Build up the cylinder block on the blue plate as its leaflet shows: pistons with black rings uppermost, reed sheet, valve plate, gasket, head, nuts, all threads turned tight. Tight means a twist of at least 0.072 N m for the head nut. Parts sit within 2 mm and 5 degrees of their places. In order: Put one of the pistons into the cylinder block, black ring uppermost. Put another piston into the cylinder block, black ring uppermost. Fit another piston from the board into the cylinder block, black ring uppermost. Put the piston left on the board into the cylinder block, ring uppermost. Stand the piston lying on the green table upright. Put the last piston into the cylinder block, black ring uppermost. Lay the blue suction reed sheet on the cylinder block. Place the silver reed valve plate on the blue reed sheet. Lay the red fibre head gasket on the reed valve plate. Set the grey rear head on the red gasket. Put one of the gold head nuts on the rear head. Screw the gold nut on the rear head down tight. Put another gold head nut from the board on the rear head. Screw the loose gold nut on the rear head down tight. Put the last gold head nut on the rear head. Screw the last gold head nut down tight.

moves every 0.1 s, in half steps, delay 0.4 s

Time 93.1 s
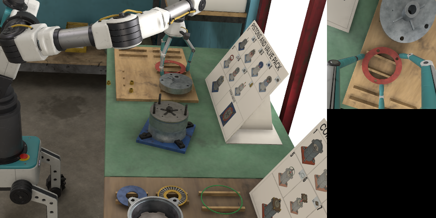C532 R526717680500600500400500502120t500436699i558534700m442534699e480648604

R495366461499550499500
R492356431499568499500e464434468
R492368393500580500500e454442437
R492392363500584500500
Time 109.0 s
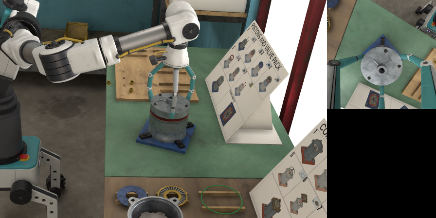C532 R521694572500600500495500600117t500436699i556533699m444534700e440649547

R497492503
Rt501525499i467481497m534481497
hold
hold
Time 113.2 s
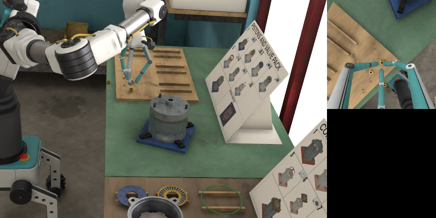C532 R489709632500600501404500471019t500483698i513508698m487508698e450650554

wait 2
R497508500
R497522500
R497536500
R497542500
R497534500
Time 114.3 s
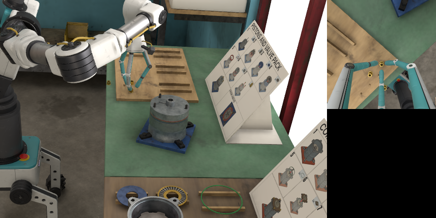C532 R489716632500600500404500471025t500481700i516509700m483510699e450653553

hold
Rt500505500i496498500m504498500
Rt500505500i496497500m504498500
Rt500505500i496497500m504498500
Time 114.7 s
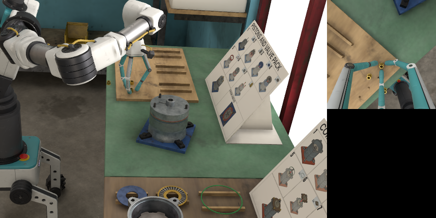C532 R489717632500600500404500471022t500483700i515509700m485509699e450653553

Rt500505500i496498500m504498500
Rt500502499i497499499m503498499
Rt500506498i492496497m507496497
hold
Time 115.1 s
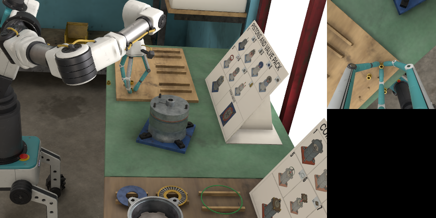C532 R489717632500600501404500471012t500488700i511506700m489506700e450653552

Rt500505498
hold
hold
Ri493495497
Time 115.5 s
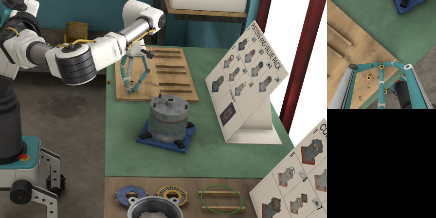C532 R489717632500600501404500471009t500490700i510506700m490506700e450653552

hold
hold
R497484503
R497462503500498500500
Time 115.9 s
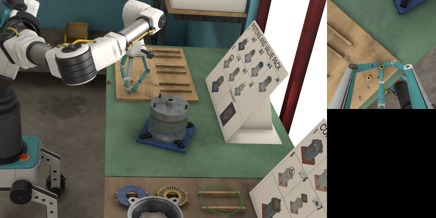C532 R489717632500600500404500471009t500490699i510506700m490506699e450653552

R500434500500482500500
R500408497500458500500e495472509
R504394490500426500500
R506388484500400500500
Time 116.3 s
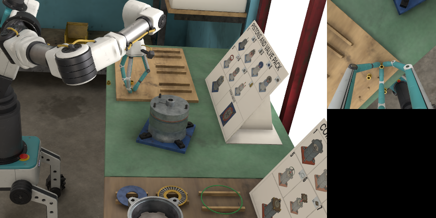C532 R489716632500600501404500471009t500490699i510505700m490506699e450653553

R513390474500382500500
R518396462500374500500e497488503
R524406446500370500500e487484496
R531418433499370499500e478480491
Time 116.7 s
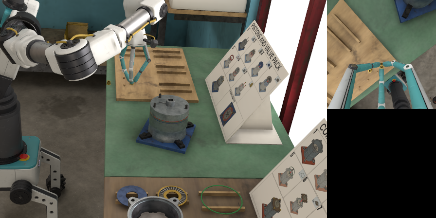C532 R489703631500600501414500449009t500490699i510505700m490506699e449648554

R537434420499370499500e478492486
R541452410499370499500e478500483
R545470403499370501500e473502479
R547482400500368500500e476508479
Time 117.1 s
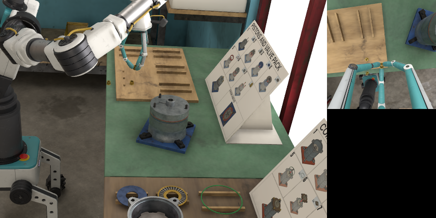C532 R493687625499600501464501407009t500490699i510505700m490506699e448646554

R547490400499368499500e479508481
R547494400499368499500e481508483
R546498399499368499500e484508485
R547502400499370499500e488506489
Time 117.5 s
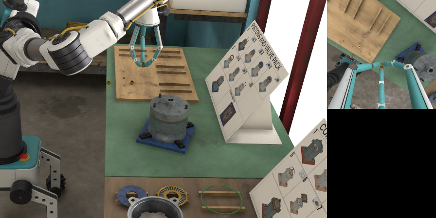C532 R499680610499600500532501405009t500490699i510505700m490506699e444645551

R541514413499394499500e489514488
R532528429499426499500i493497497m506495497e492518488
R520530454499460499500e494518489
R510528474
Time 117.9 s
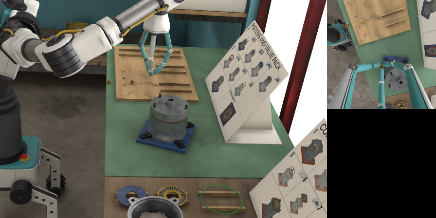C532 R508680593499600500590501457009t500490699i510505700m490506699e441646549

R504522490
R500514497
R499506501
hold
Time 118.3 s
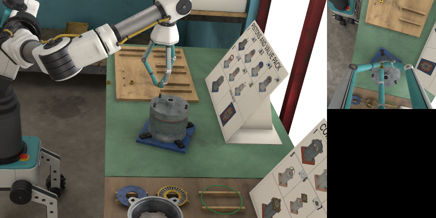C532 R513684583500600500599500487009t500490699i509506699m490505699e440648547

hold
R497498503i494496498m507497498
hold
hold
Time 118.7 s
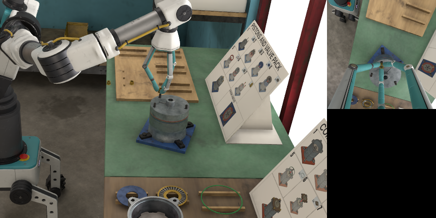C532 R513686582500600500599500488009t500490699i509506699m490505699e439649547

hold
R497500503
R497504503
R497506503
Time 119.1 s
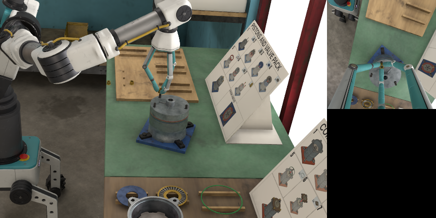C532 R513686582500600500599500488009t500490699i510506699m490506699e439649547

R497506503
R497506503
R497506503
R496506502
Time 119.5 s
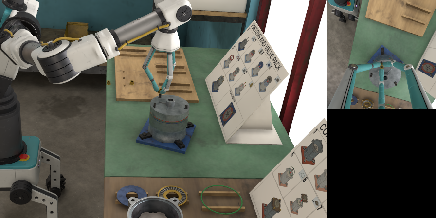C532 R513687582500600500599500488009t500490699i510506699m490506699e439650546

R496508502
R499508501
R499508501
hold
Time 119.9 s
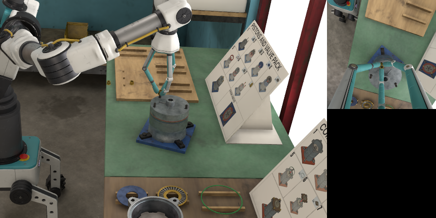C532 R513689583500600500599500488009t500490699i510506699m490506699e439650546

hold
R499500501500548500500
R499500501500598500500t500508497i489493495m511493495e501498501
R499500501500638500500t500510496i487492494m513492494
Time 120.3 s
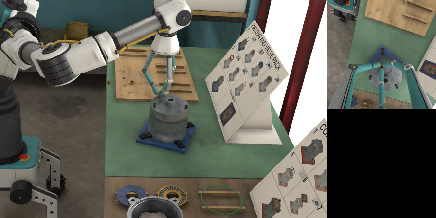C532 R513690583500600499599500488009t500490699i510505699m490506699e439651546

R499498501500656500500i486493494
R499498501500662500500e496498499
R499498501500662500500t500510497
R499498501499664499500
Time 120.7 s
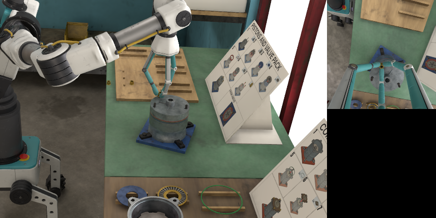C532 R513690582500600500592500461008t500490699i510504699m491506699e439651546

R499498501499664499500
R499498501499664499500e497494500
R497498500500664500500
R496498502500664500500
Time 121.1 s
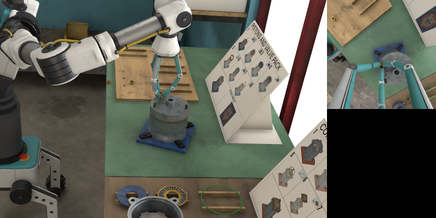C532 R513690582499600500531500405008t500490699i509504699m491506699e439650546

R496498502500664500500
R496498502500664500500e497494500
R496496502500664500500
R496496502500664500500i486494495m512491495
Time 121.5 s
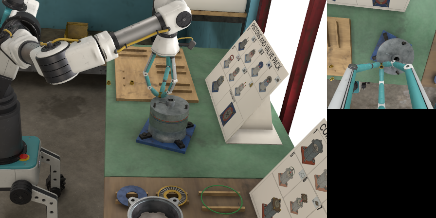C532 R513690582500600500446500416008t500490699i509505699m491505699e438649546

R497498503500664500500
R497498503500664500500e499494501
R497496503500664500500
R497496503499664501500
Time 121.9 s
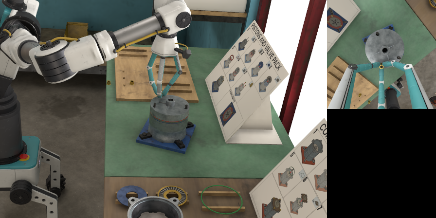C532 R513690582500600501400500499008t500490699i509504699m491505699e437648545

R497496503500664500500
R497496503500664500500e499494501
R497496503500664500500
R497496503500662500500
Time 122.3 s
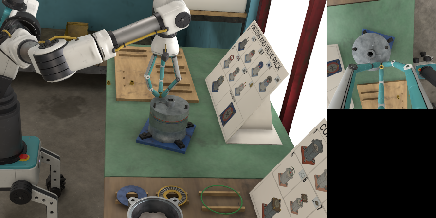C532 R513690582500600500435500576008t500490699i509505699m490505699e437647545

R497496503500658500500
R497496503500628500500e500494503
R497496503500584500500t500508497i490495496m510494496
R499496501500504500500t500503499i497498499m503498499
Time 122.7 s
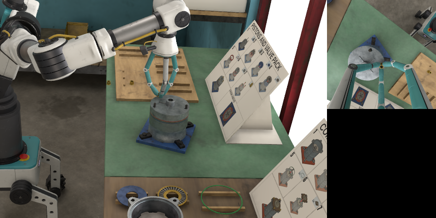C532 R513690582500600500517500598008t500490699i509505699m490505699e436646546

R499496501500428500500t500499500i501500500m499500500
R499496501500372500500t500499500i501501500m499501500
R499498501500346500500t500498500i501501500m499501500e506508500
R499498501500336500500t500498500i502501500m498502500
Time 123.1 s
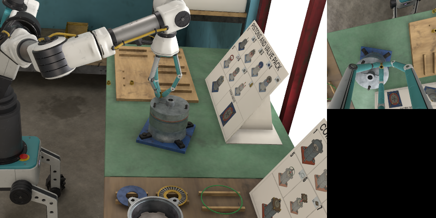C532 R513690582500600500565500576009t500490699i509505699m490505699e436645546

R497498503500334500500t500498500i502500500
R496498502500334500500
R497498503500332500500t500499500i501501500e501508499
R499496501500332500500t500499500i501501500
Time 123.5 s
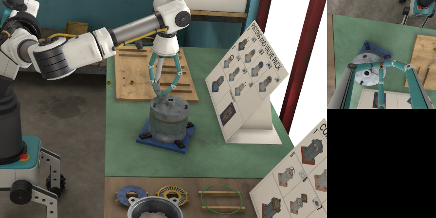C532 R513690582500600500497500600015t500486699i512507699m488506699e437646546

R496496502500332500500t500499500i501501500m499501500
R497496503500332500500
R496498502500332500500e501508499
R499496501501332499500
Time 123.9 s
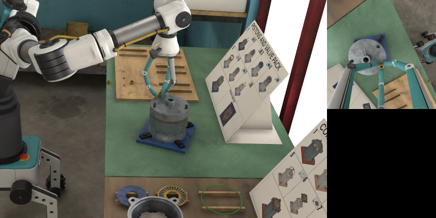C532 R513690582500600501428500569017t500485699i513507699m487507699e437648546

R499496501501332499500
R499496501501334499500
R499498501500334500500e503506500
R496498502500332500500
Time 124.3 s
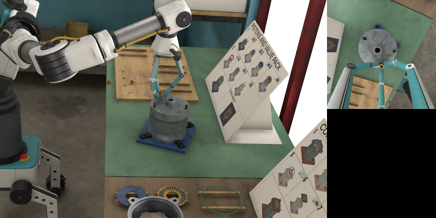C532 R513690582499600500401499486019t500484699i514508699m486508699e438648546

R497496503500332500500
R497496503500332500500
R497498503500332500500e503506500
R496498502500332500500
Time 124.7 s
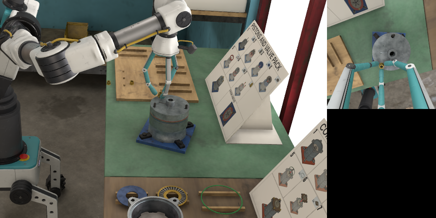C532 R513690582499600500449500414019t500484699i514508699m486508699e438649546

R496496502500332500500t500503500i498499500m502499500
R497496500500332500500t500505500i496498500m504498500
R499498501500342500500t500505500i496498500e504504501
R499498501500382500500t500505500i496497500m504498500
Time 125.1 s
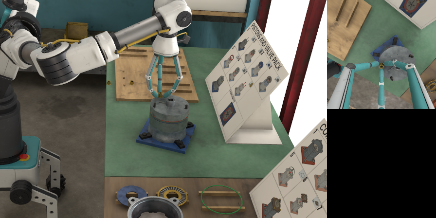C532 R513690583500600500546500411019t500484699i514508699m486508699e439650546

Rt500499500i500499500m504498500
R497498503500470500500t500499500i501500500m504498500
Rt500505498i494497498m504498498
Rt500510497i488494496m509495496
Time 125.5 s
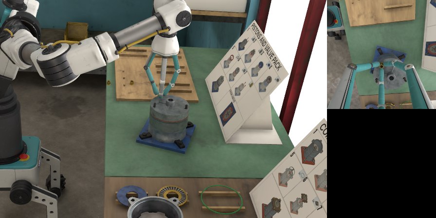C532 R513690582500600500595500468012t500488700i511507700m489506699e439651546

Rt500507498i492496497m506497497
R497496503500508500500t500507498i492495497m509495497
R499496501500550500500t500508497i491494496m510494496
R499496501500596500500i490494496
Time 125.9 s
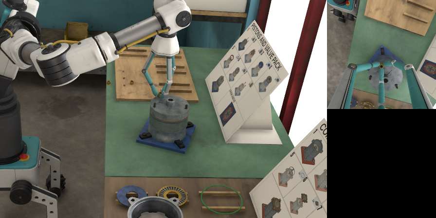C532 R513690582500600500599500488010t500489699i510506700m490505699e439651546

R499496501500634500500e501500501
R497496503500652500500
R497496503499660499500t500509497i488494495m511494495
R497496503499662499500t500510497i487493495m513493495e497494500
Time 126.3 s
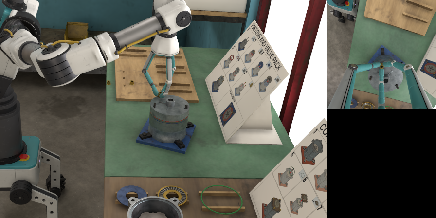C532 R513690582500600500597500476009t500490699i510505699m491505699e439651546

R499496501499664499500t500511496i486492494m514492494
R499496501500664500500
R499496501500664500500e497496500
R499496501500664500500
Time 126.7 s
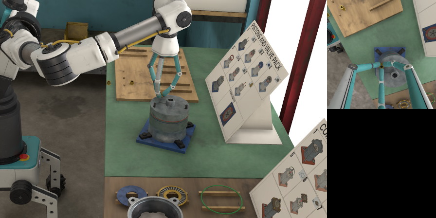C532 R513690582499600500551500414008t500490699i509506699m491505699e439650546

R496496502499664499500
R496496502499664499500
R496496502500664500500e497494500
R496496502500664500500
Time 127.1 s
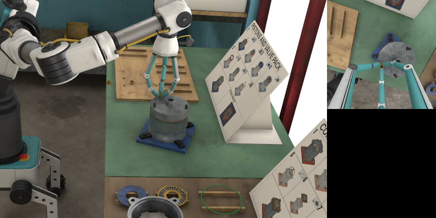C532 R513690583499600500466500406008t500490699i509506699m491505699e438649546

R496496502500664500500
R496496502500662500500
R496496502500662500500i485493494e497496500
R497496503500662500500
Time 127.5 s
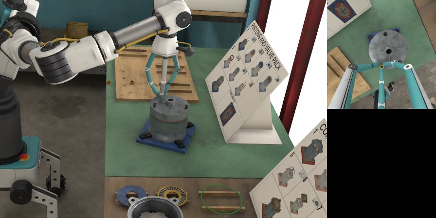C532 R513690583500600501406500466008t500490699i509505699m491505699e437649546

R497496503499664501500
R497496503499664501500e500494503
R497496503500664500500
R497496503499664499500
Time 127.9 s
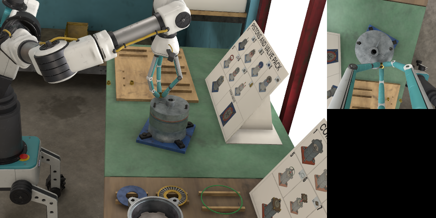C532 R513691582500600501413500550008t500490699i509506699m491505699e437648545

R497496503500664500500e499494501
R497496503500658500500
R497496503500628500500
R497496503500584500500t500508497i489495495m510494496
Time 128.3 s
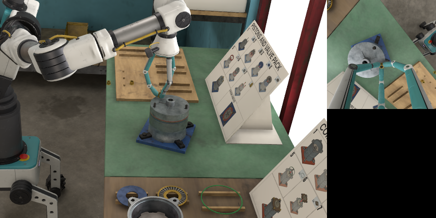C532 R513690582500600500483500599008t500490699i509506699m491505699e437647546

R497496503500504500500t500503499i496498499m503498499
R497496503500428500500t500499500i501500500m500501500e504504501
R497496503500372500500t500499500i501501500m499501500
R499496501500346500500t500498500i502501500m499501500
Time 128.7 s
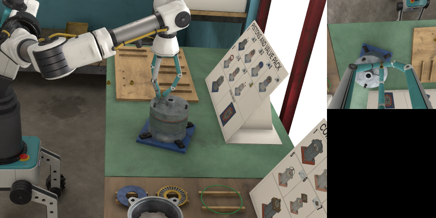C532 R513691582500600500559500581008t500490699i509506699m491505699e436646546

R499496501500338500500t500498500i502501500m499501500e506510500
R497498500500334500500t500498500i503501500m498502500
R496498502500334500500e501506499
R496498502500332500500
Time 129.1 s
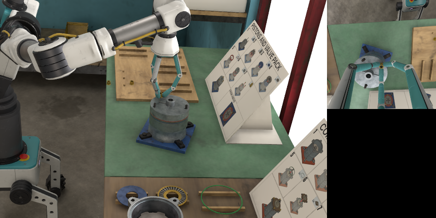C532 R513690583500600500518500598013t500487699i510507699m488506700e437647546

R497496503500332500500t500499500i501500500
R497496503500332500500e507508501
R499498501500334500500t500499500
R499498501501334499500
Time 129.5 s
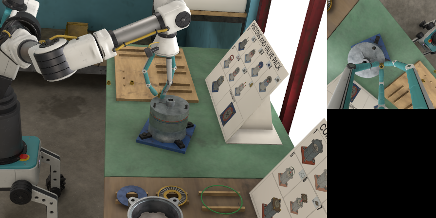C532 R513691582500600500444500583018t500485699i513508700m487508700e437647546

R497496500501334499500e503504500
R499498501500332500500
R497496503500332500500
R497496503500332500500
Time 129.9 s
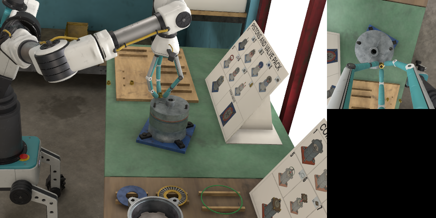C532 R513690583500600500400500497019t500484699i514508700m486508700e438649546

R497498503500332500500m499500500e503506500
R497498500500332500500
R496498502500332500500
R497496503500334500500
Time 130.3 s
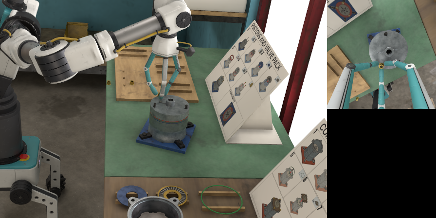C532 R513690583499600500432500427019t500484699i514508700m486508700e438649546

R499498501500334500500e503506500
R499496501500334500500t500503500i497498500m503499500
R496496502500332500500t500505500i496497500m505498500
R496496502500340500500t500505500i496497500m505498500
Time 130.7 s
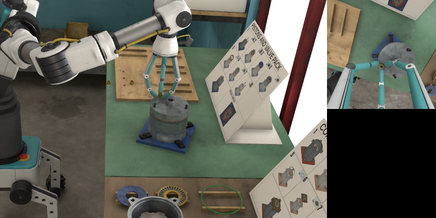C532 R513690582500600500515500401020t500484699i514508700m486508700e439650546

R497498503500382500500t500501500i495497500m505497500
Rt500502499i496498498m504498498
R499496501500470500500t500506497i491495496m508495496
Rt500511496i487492494m513493494
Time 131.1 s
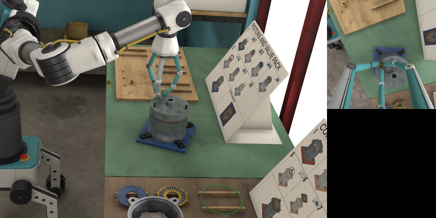C532 R513690582500600499591500459013t500487700i511506700m489507700e439651546

Rm514493494
R497496503
R497496503500508500500
R497496503500550500500i487492494m513494495e499494501
